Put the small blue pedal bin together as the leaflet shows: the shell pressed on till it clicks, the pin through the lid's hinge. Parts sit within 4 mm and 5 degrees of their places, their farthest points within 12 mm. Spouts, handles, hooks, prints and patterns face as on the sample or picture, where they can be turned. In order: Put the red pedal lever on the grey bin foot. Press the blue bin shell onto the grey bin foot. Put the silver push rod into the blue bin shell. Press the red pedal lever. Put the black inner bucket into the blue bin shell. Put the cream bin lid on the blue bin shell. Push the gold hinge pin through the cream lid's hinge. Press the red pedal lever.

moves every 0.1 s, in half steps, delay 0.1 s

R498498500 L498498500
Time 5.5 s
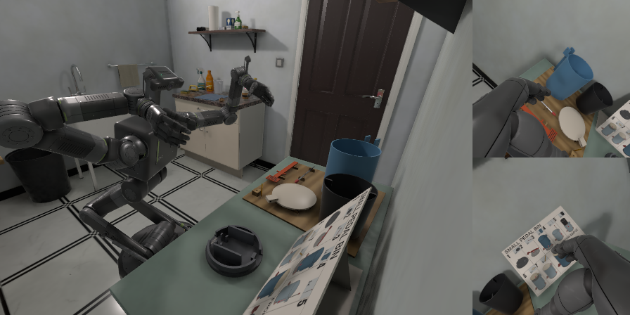C526 R465554413593537502503497400096t515488623i521606624m504606625r487607622l472604602e360545389 L530554523498541409403478493096t515512623i521394624m504394625r487393622l472396602e488597600

R496494501 L496492501
R494482501e491480507 L494480501e499488496
R494468501500500498500e486460512 L494466501500500498500e493474495
R494458501e483444516 L491456503e488462498
R494452501e485440516 L494452501e489458494
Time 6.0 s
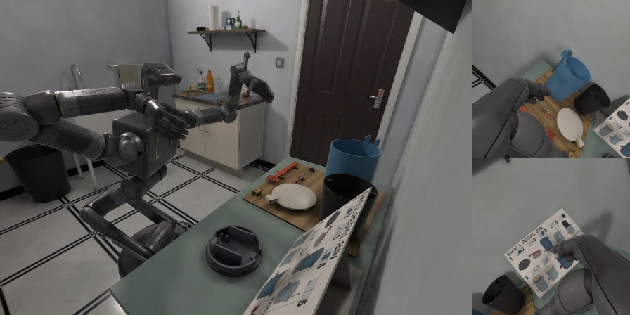C526 R464549413593536502503497400096t515488623i521606624m504606625r487607622l472604602e358541390 L529549523498541409402479493096t515512623i521394624m504394625r487393622l472396602e488594600

R496444501e487438516 L498444500500500500500e494452489
R498452500498500500500e490440515 L500450500e491454492
R500460500e492444511 L500460500e488460498
R500460500e494446509 L500460498e488460498
R500458500e494446509 L500458498e490460496
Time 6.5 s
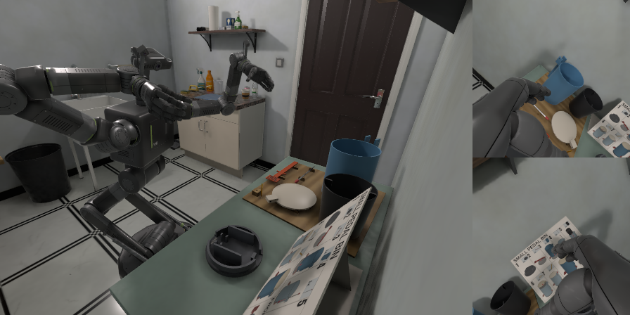C526 R464536413593536502503496400096t515488623i521606624m504606625r487607622l472604602e354524394 L529536523498541409402479493096t515512623i521394624m504394625r487393622l472396602e485581598

R500458498e494448509 L500458500e490460496
R500462498e495450507 L500462500e490464496
R500464500e497450506 L500464500e490464496
R500462500e497448506 L502462498e490462496
R500460498e497448508 L502462498e492460497
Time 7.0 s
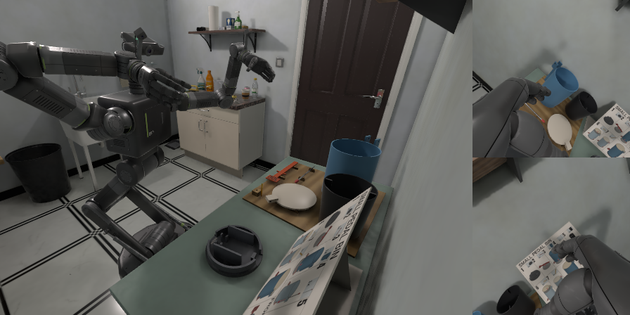C526 R464525413593536502503496400096t515488623i521606624m504606625r487607622l472604602e353510396 L529525523498541409402479493096t515512623i521394624m504394625r487393622l472396602e483570597

R502460498502500500500e499450506 L502460498e493460495
R502460500e499450506 L502460500e495460493
R502462498e499450506 L502462500e495462493
R502464498e501450504 L502464498500500502500e495464495
R502472498500500502500e504452503 L502474498e494470497
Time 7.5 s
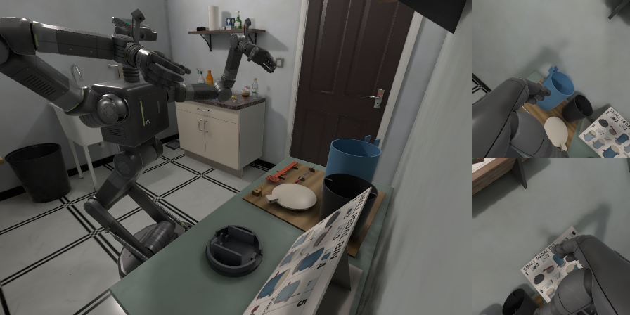C526 R464515413593536502503497400096t515488623i521606624m504606625r487607622l472604602e352496398 L529514523498541409402479493096t515512623i521394624m504394625r487393622l472396602e481559595

R502484498e504468501 L502484498
Re502488500 L502494498
hold
hold
L498496500
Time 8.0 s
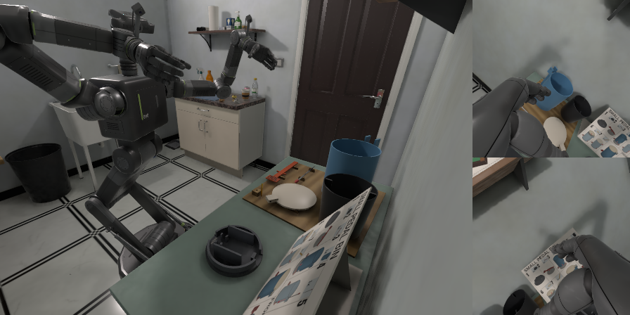C526 R465512413593537502503497400096t515488623i521606624m504606625r487607622l472604602e353489398 L530512523497541409403478493096t515512623i521394624m504394625r487393622l472396602e480555595

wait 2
R500500500502500500500
R500502498506500501500
R498506498510498502500
R498510498514496502500e491512492
R498514498520494503500e487514492
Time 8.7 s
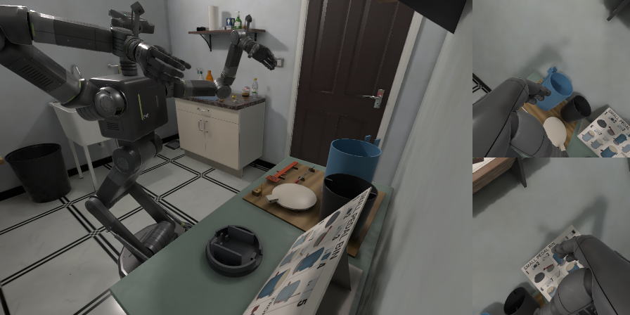C526 R465513413593537504504501400096t515488623i521606624m504606625r487607622l472604602e353490397 L530512523497541409403478493096t515512623i521394624m504394625r487393622l472396602e480555595

R498516500526494504500e486518488
R498518502530492505500e486522484
R497518506534490503500e485528481
R498514510538488502500e485530479
R500512514545486499500e485534477
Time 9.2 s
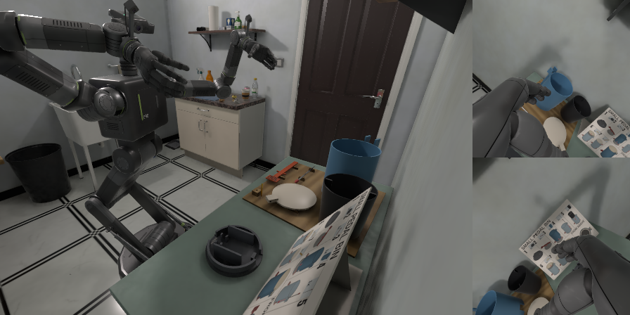C526 R464518414591537520511526404096t515488623i521606624m504606625r487607622l472604602e349496394 L530512523497541409403478493096t515512623i521394624m504394625r487393622l472396602e480555595

R501506520549482496500e484540475
R502496525554480492500e486544473
R502484525558480491500e488548474
R502472525561480487500e490552472
R502458523564478480500e495556471
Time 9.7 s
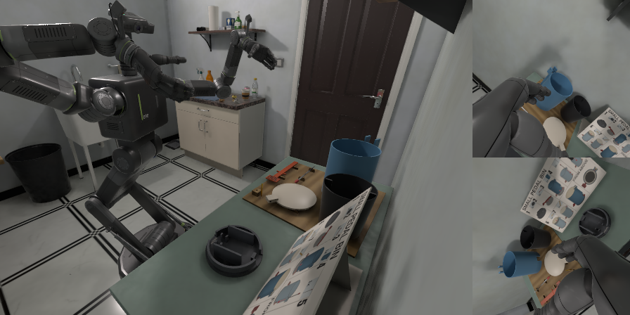C526 R464517421586516549527567431096t515488623i521606624m504606625r487607622l472604602e345507387 L530512523497541409403478493096t515512623i521394624m504394625r487393622l472396602e480555595

R502444514569478477500e497560469
R500434502573482475500e503562470
R500424488575484472500e509566471
R500420472578486468500e515566472
R504420452582490469500e521570471
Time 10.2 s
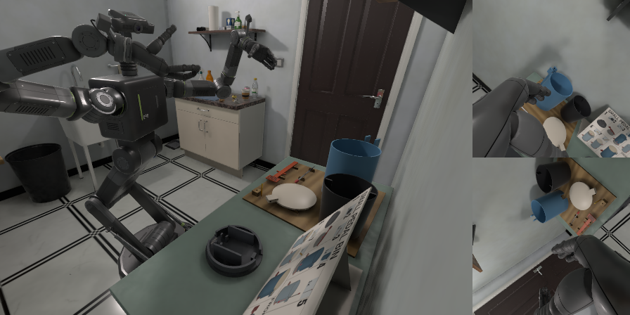C526 R464499423573460556553584492096t515488623i521606624m504606625r487607622l472604602e345523379 L530512523498541409403478493096t515512623i521394624m504394625r487393622l472396602e480555595

R507426432583494473500e528566474
R512440413585498475500e534564477
R518458398586502479500e540564478
R530484389587506488500
R544512390588506496500
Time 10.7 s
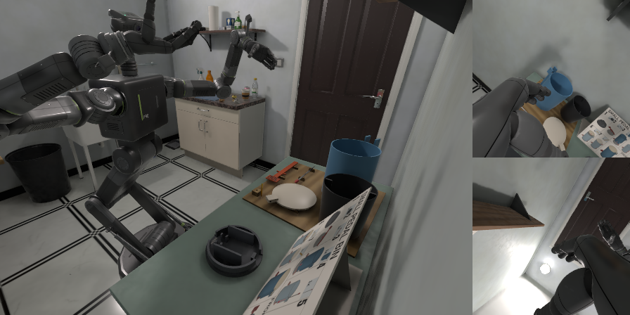C526 R466480400554416505571549551096t515488623i521606624m504606625r487607622l472604602e353541372 L530512522497541409403478493096t515512623i521394624m504394625r487393622l472396602e480555595

R557538396584506505500e561554487
R571564410583506515500e564550490
R580588432579504525500e566540494
R580604456572500532500e563532498
R579616476569496539500e562526502
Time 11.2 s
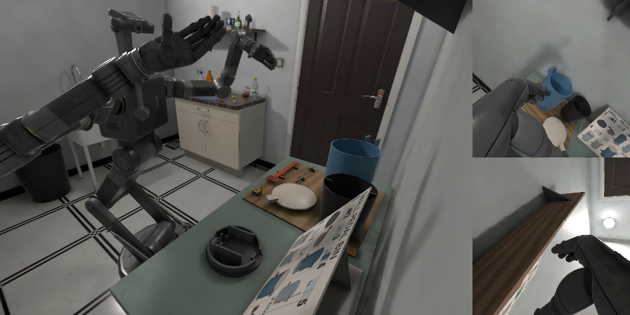C526 R483494371559444442573506568096t515488623i521606624m504606625r487607622l472604602e370554369 L530512522498541409403478493096t515512623i521394624m504394625r487393622l472396602e480555595

R573622498564494545500 Le503502494
R561622512559492548500
R545618521555490549500
R530606525553488547500
R516598527552488545500e524492502
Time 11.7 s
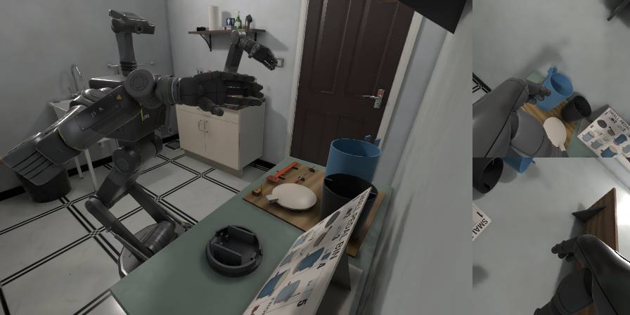C526 R503531369572512431570495572096t515488623i521606624m504606625r487607622l472604602e385560370 L530512522498541409403478493096t515512623i521394624m504394625r487393622l472396602e480555594

R501586529550488542500e518488501
R491574529548490540500e516496503
R485562530549490538500e514496502
R481548529547490534500e510494502
R477538527544490531500e508496501
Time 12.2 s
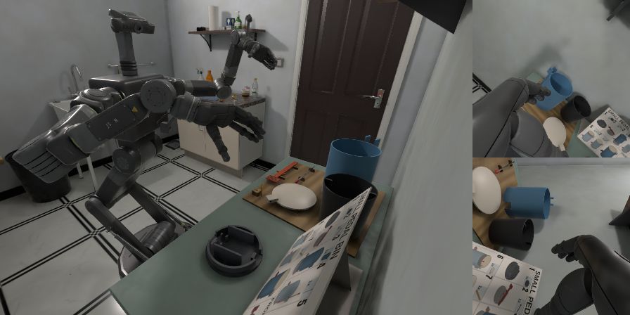C526 R503556378562566458565487575096t515488623i521606624m504606625r487607622l472604602e390558371 L530512522498541409403478493096t515512623i521394624m504394625r487393622l472396602e480555594

R475526528542488527500e504496501
R475516528539488524500e506490499
R475508526537490522500e506490499
R476502524534490518500e504496501
R476494523532490515500e504496501
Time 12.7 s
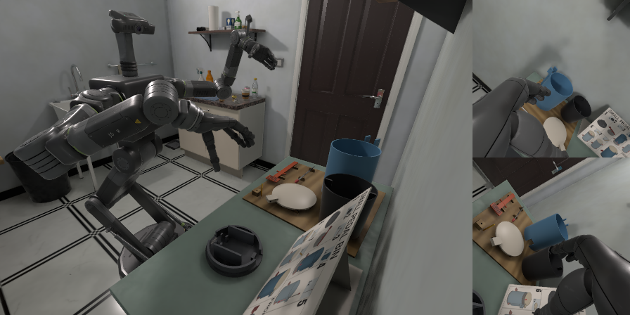C526 R496565386544590494562475574096t515488623i521606624m504606625r487607622l472604602e392556371 L530512522497541409403478493096t515512623i521394624m504394625r487393622l472396602e480556594

R478492521528490515500e504494501
R481490519524492512500
R483488518521492509500
R486490514519492507500
R488488510515494505500e500496500
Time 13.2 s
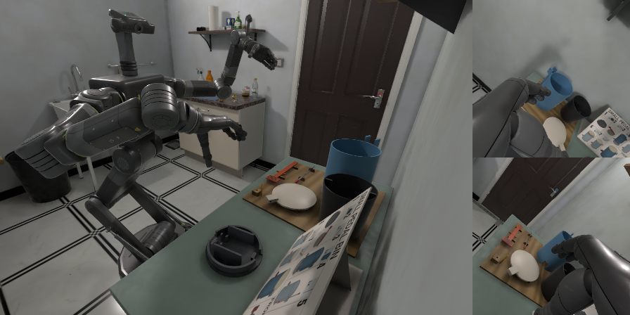C526 R491563393532592521560463571096t515488623i521606624m504606625r487607622l472604602e392556371 L530512522497541409403478493096t515512623i521394624m504394625r487393622l472396602e480555594

R489490508512496504500e502492498
R491490505510496504500e500496500
R493494505
hold
R498498502500500500500
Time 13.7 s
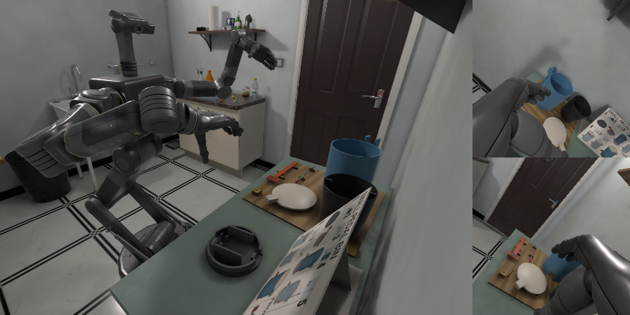C526 R488561395527591532558458570096t515488623i521606624m504606625r487607622l472604602e393555371 L530512522497541409403478493096t515512623i521394624m504394625r487393622l472396602e480555594

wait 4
R497496504
hold
hold
R498496502
hold
hold
hold
Li501500500r500508501l500501501
Li502500500m501500500r500538496l502520507
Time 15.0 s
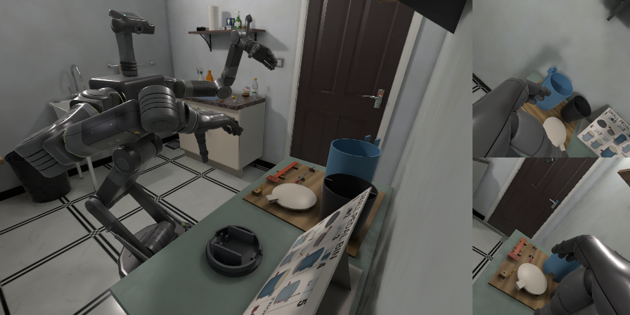C526 R488561395527591532558458570096t515488623i521606624m504606625r487607622l472604602e392555371 L530512522497541409403478493096t515512623i521394624m504394625r487393622l472396602e480555594

Lm502500500r502563471l505552498
Li502500500r502554450l507563471
Lr502528451l505542452
Lr501505472
Ll500500482
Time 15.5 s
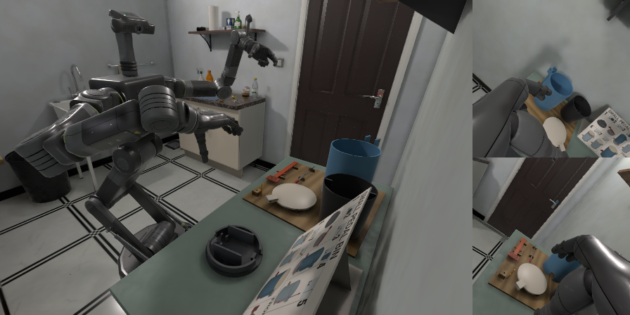C526 R488561395527591532558458570096t515488623i521606624m504606625r487607622l472604602e392555371 L530512522497541409403478493096t515512623i524395624m506394625r489460577l479462579e480555594

Lr500499497
Lr500500498l501500498 B502499496
Lr500500499 B507496485
B515492468
B522488453
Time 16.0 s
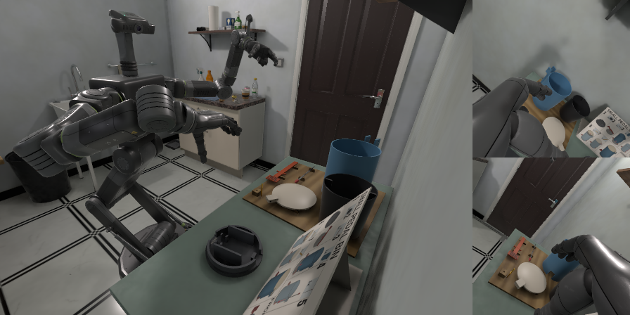C526 R487560393528591531559458569096t515488623i521606624m504606625r487607622l472604602e391555370 L531512520496541409403478495096t515512623i524395624m506394625r490460566l479461560e483555591

B528485442
B531483435
B532482432
B531483434
R493496503 B527485441
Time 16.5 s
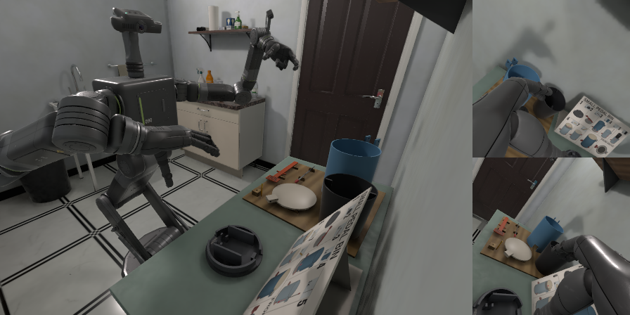C526 R472561360534591525573458554096t515488623i521606624m504606625r487607622l472604602e372555359 L543512474476541412404478516096t515512623i524395624m506394625r490460566l479461560e511555555

R495496505500500500500 B522487452
B516491465
B509495481
hold
hold
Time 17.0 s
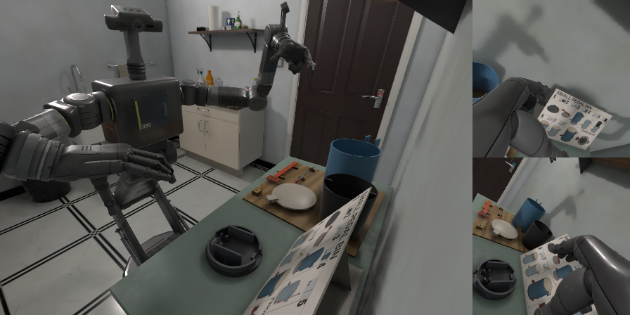C526 R454561339538591519581458541096t515488623i521606624m504606625r487607622l472604602e357555355 L543512439462542417408478532096t515512623i524395624m506394625r490460566l479461560e526555526

R499496506
hold
hold
hold
hold
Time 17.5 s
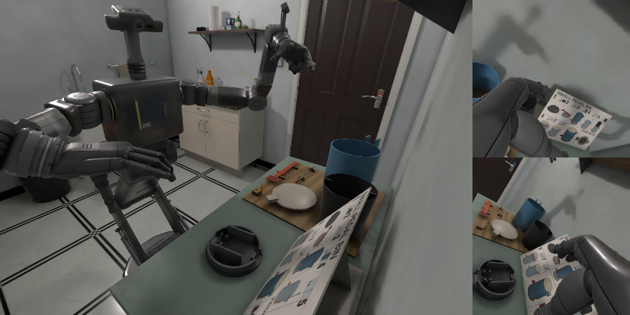C526 R455561340538591519581458541096t515488623i521606624m504606625r487607622l472604602e357555355 L544512440462541417408478532096t515512623i524395624m506394625r490460566l479461560e526555526

hold
hold
hold
L500532512509504493500t500495501i500508501m500506500
L499568520518510487500t500489501i500514501m500511500
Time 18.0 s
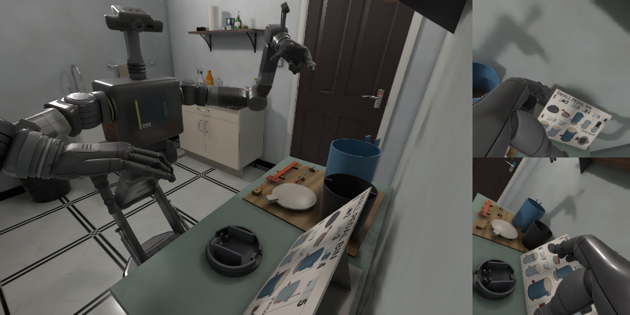C526 R455561340538591519581458541096t515488623i521606624m504606625r487607622l472604602e357555355 L543512440462541417408478532096t515512623i524395624m506394625r490460566l479461560e526555526

L500588526523512485500t500492501i500509501m500512500
L499592530523514483500t500494500i500504500m500505500
L499594530523514481500t500495500i500502500m500505500
L498596528526514480500t500492501i500504500m500503500r500500499l500500499
L498598528526514480500t500498500i500501500m500502500r501500500
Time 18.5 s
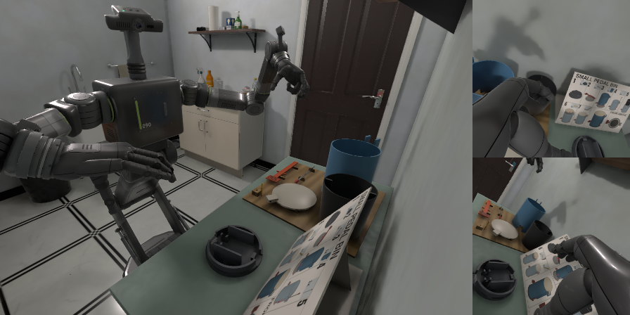C526 R455561340538591519581458541096t515488623i521606624m504606625r487607622l472604602e357555355 L543536447461562432409485538080t515501624i524407626m506406625r490460566l479461560e523564536

L498596528525514482500t500492500i500503500m500503500r500500499
L498596528525514482500t500501500i500499500m501500500r500500501
L498596526524514479500
L498596526524514479500t500504500m500499500
L496596528524512479500
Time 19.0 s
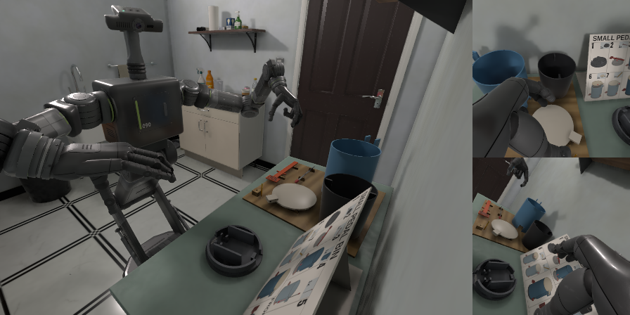C526 R455561340538591519581458541096t515488623i521606624m504606625r487607622l472604602e357555355 L543564455467583454412492547073t515497625i524409626m507409625r490460566l479461559e518571548

L496596528524512479500
L496598528524514479500
L496596526522514479500
L496598526522514479500
L498598528522514477500
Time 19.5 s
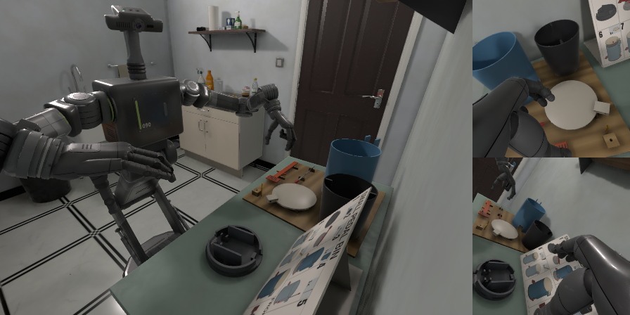C526 R455561340538591519581458541096t515488623i521606624m504606625r487607622l472604602e357555355 L543592463481595478418497557075t515498625i524408626m506408625r490460566l479461559e512575559

L496598528522514477500
L496592524521512481500
L497578520517510482500
L496546514510506489500
L497514506
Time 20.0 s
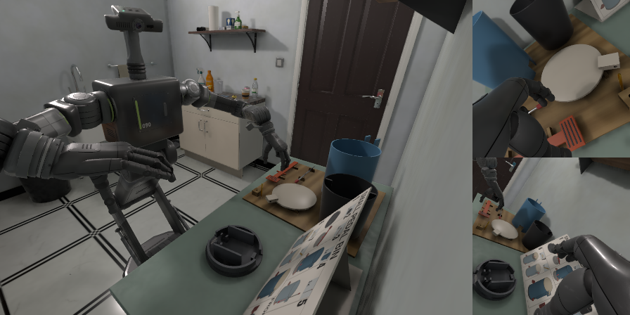C526 R455561340538591519581458541096t515488623i521606624m504606625r487607622l472604602e357555355 L543618470498600498425500566075t515498625i524408626m506408625r490460566l479461559e507579564

hold
hold
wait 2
L500496500
hold
L500496502
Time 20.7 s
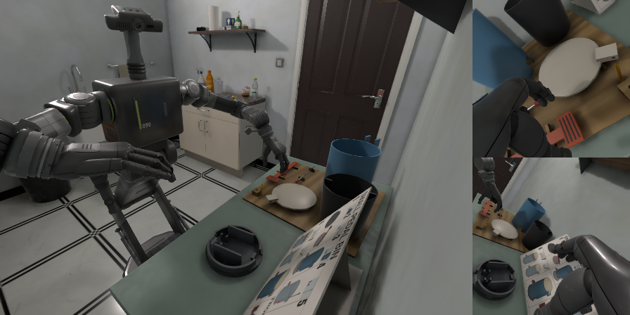C526 R455561340538591519581458541096t515488623i521606624m504606625r487607622l472604602e357555355 L543620471499600500426500567075t515498625i524408626m506408625r490460566l479461559e507579564

hold
hold
hold
L500520502
L502540502500500498500e496508499
L502544500e496510499
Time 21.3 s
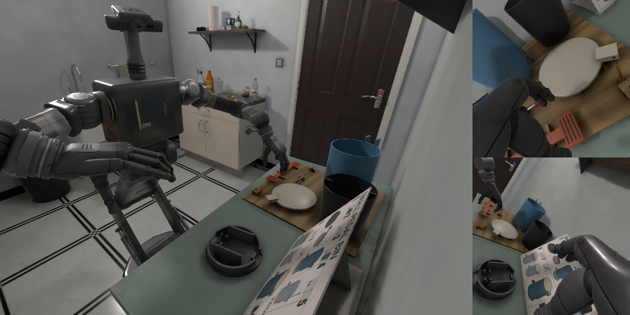C526 R455561340538591519581458541096t515488623i521606624m504606625r487607622l472604602e357555355 L543621471499600500426500567075t515498625i524408626m506408625r490460566l479461559e507579565

L502538500
L500536502
L500532502
L498522502
hold
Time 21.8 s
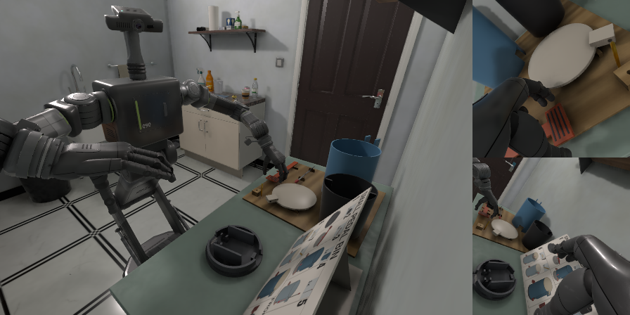C526 R455561340538591519581458541096t515488623i521606624m504606625r487607622l472604602e357555355 L543632471500600500426500567075t515498625i524408626m506408625r490460566l479461559e505582564

hold
Lt500498500i500502500m500503500
Lt500496500i500504500m500505500
hold
Lt500496500i500504500m500505500
Lt500496500i500504500m500505500
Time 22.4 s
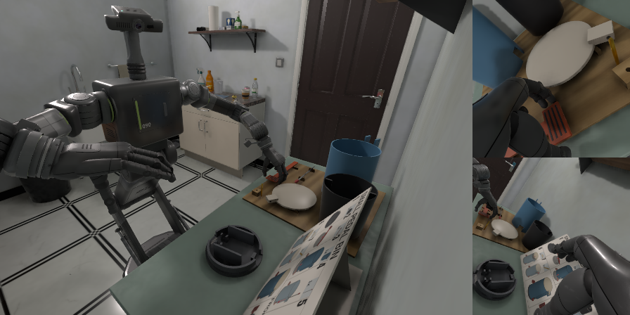C526 R455561340538591519581458541096t515488623i521606624m504606625r487607622l472604602e357555355 L543633471500600500426500567068t515495625i524412626m506412625r490460566l479461559e505583564

Li500504500m500505500
Lt500496500i500504500m500505500
Lt500496500i500504500m500505500
Li500504500m500505500
Lt500501500i500505500m501500500
